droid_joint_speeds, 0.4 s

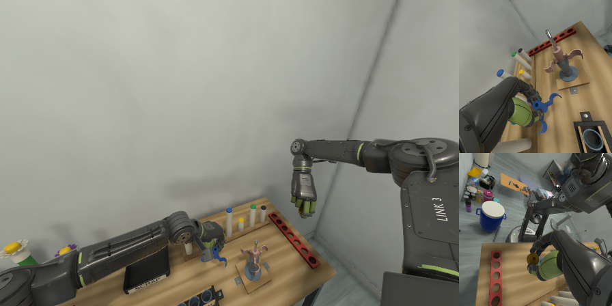R joints -52 121 32 75 136 -103 -144, 376 -449 243, -1 -2 -100, -83 56 0, 22, tips 14 29 124, 24 65 125, 6 66 125, -10 43 56, -22 42 51. L joints 75 10 -93 87 68 -47 13, 449 -130 111, -1 1 -100, -37 93 1, 14, tips 14 -32 124, 24 -61 125, 6 -61 125, -10 -42 56, -22 -42 51. Torso joints 449. Base. Camera 108 -40 670, 82 -36 -44, -40 -92 0

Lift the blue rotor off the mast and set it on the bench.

[0.00, 0.00, 0.00, 0.00, 0.00, 0.01, 0.00, 0.93, 0.000, 0.000, 0.000, 0.000, 0.000, 0.000, 0.000, 0.000, 0.000, 0.000, 0.000, 0.000, 0.000, 0.000, 0.000, -0.22, -0.05, -0.11, -0.22, -0.11, 0.21, -0.13, 1.00, 0.000, 0.000, 0.000, 0.000, 0.000, 0.000, 0.000, 0.000, 0.000, 0.000, 0.000, 0.000, 0.000, 0.000, 0.000, 0.002, 0.000, 0.000, 0.000]
